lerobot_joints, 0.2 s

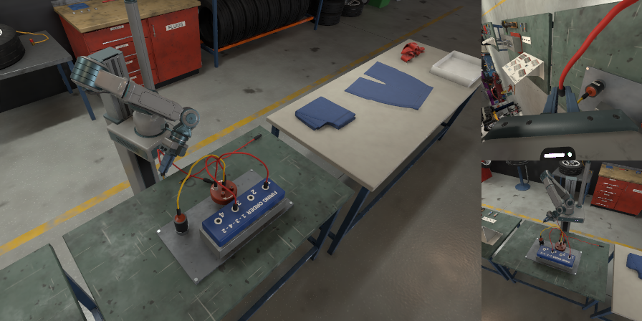R joints 78 44 84 131 94 -92 49, 399 -239 309, -4 -71 -70, 0 70 -72, 14. Torso joints 569. Base. Camera 1025 -706 1117, -36 60 -71, 84 55 4
{"j1.pos": 78.1, "j2.pos": 43.5, "j3.pos": 83.8, "j4.pos": 130.9, "j5.pos": 94.5, "j6.pos": -92.5, "j7.pos": 48.9, "grip.pos": 13, "t1.pos": 569.5, "forward.pos": 0.0, "left.pos": 0.0, "turn_left.pos": 0.0}

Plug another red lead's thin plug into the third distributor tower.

{"j1.pos": 71.2, "j2.pos": 43.7, "j3.pos": 83.8, "j4.pos": 130.7, "j5.pos": 98.0, "j6.pos": -95.1, "j7.pos": 44.3, "grip.pos": 0, "t1.pos": 568.5, "forward.pos": 0.0, "left.pos": 0.0, "turn_left.pos": 0.0}
